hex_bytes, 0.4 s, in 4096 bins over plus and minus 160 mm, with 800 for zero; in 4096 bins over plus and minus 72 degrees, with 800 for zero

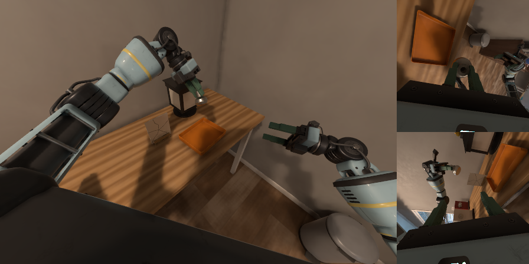R 253 336 332, -90 4 44, 20 93 31, 80. L 1 280 501, 55 83 -14, 66 -53 -53, 24. Base. Camera 576, 0 71 70, 100 0 0

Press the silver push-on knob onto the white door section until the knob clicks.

800800800800800800456800800800800800800FF672687F85A
